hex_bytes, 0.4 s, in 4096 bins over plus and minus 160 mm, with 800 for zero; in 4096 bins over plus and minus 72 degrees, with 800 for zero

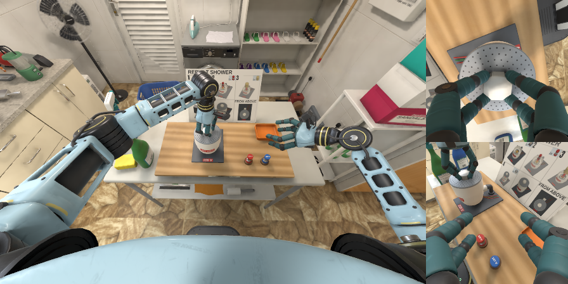R 240 447 342, -67 54 51, 61 0 79, 66, tips 19 -41 131, 19 41 131, -19 41 131, -19 -41 131. L -26 500 398, 0 100 0, -36 0 -93, 20, tips 19 19 129, 19 -18 130, -19 -17 130, -19 18 130. Base. Head 1 56. Camera 703, 0 83 56, 100 0 0

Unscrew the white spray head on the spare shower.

8008008008008008006758008008008008008008008008008008008007FE8007FC80C7F73BFF4680C7C97D580084B7B28008457B28007B97BD800800800800800
